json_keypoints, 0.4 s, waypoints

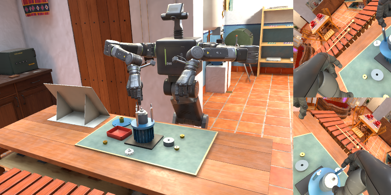R 564 2 1089, -4 10 -99, 93 37 0, 34, tips 15 13 124, 15 81 125, 6 44 74, -10 40 66, -21 39 60. L 534 223 1114, 0 0 -100, -99 15 0, 47, tips 15 -4 124, 15 -88 126, 6 -44 74, -10 -40 66, -21 -39 60. Base. Camera 1572 613 1519, -82 -47 -33, -47 88 -7
{"right": {"points": [567.9, -9.7, 1208.7, 538.6, -8.3, 1089.3, 588.8, 11.8, 1089.4], "thumb": [15.1, 13.3, 124.4], "index": [15.1, 81.0, 125.0], "middle": [6.1, 43.7, 73.8], "ring": [-9.7, 40.2, 66.4], "little": [-21.4, 39.1, 60.0]}, "left": {"points": [534.0, 222.5, 1233.6, 500.8, 227.6, 1113.6, 566.8, 217.7, 1113.5], "thumb": [14.9, -4.3, 124.5], "index": [15.0, -88.5, 125.5], "middle": [6.1, -43.5, 74.0], "ring": [-9.6, -39.8, 66.1], "little": [-20.9, -38.8, 60.0]}, "base": [0.0, 0.0, 0.000]}

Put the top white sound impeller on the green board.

{"right": {"points": [568.0, -8.4, 1153.1, 538.7, -7.0, 1033.7, 588.8, 13.1, 1033.8], "thumb": [15.2, 14.7, 124.4], "index": [15.1, 79.5, 125.0], "middle": [6.1, 43.7, 73.7], "ring": [-9.7, 40.2, 66.5], "little": [-20.9, 39.2, 59.5]}, "left": {"points": [534.0, 222.7, 1233.4, 500.6, 227.8, 1113.5, 566.9, 217.8, 1113.4], "thumb": [14.7, -4.4, 124.5], "index": [15.1, -88.7, 125.6], "middle": [6.1, -43.5, 74.1], "ring": [-9.7, -40.3, 65.4], "little": [-20.7, -38.7, 60.0]}, "base": [0.0, 0.2, 0.000]}
